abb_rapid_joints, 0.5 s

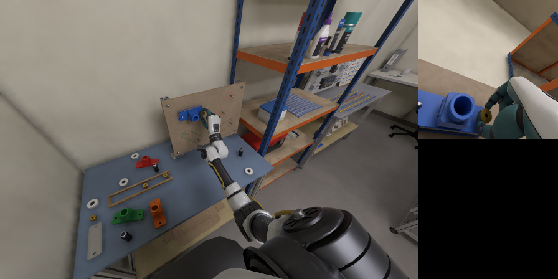R joints 18 12 85 36 25 -8, 639 -337 1145, 100 -1 0, 0 -31 95, 13, tips 16 28 125, 15 67 125, 6 45 63, -10 43 56, -22 41 51. Torso joints 434. Base. Head -30 42. Camera 66 -46 1544, 64 -37 -67, -50 -87 0
MoveAbsJ [17.8,11.7,85.5,36.4,24.7,-8.1], vmax, fine, tool0;
g_MoveTo 13.3;
Set_thumb [16.5,27.6,124.6];
Set_index [15.0,67.2,125.0];
Set_middle [6.1,44.7,62.5];
Set_ring [-9.8,42.8,56.2];
Set_little [-21.7,41.3,50.8];
Set_torso [434.3];
Set_base [0.0,0.0,0.0];
Set_head [-29.9,41.9];

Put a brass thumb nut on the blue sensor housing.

MoveAbsJ [18.0,11.5,85.2,36.1,24.7,-8.0], vmax, fine, tool0;
g_MoveTo 8.5;
Set_thumb [15.2,30.5,124.8];
Set_index [15.0,64.1,126.0];
Set_middle [6.1,43.7,74.5];
Set_ring [-9.8,39.9,66.2];
Set_little [-20.7,39.3,59.8];
Set_base [0.1,0.0,0.0];
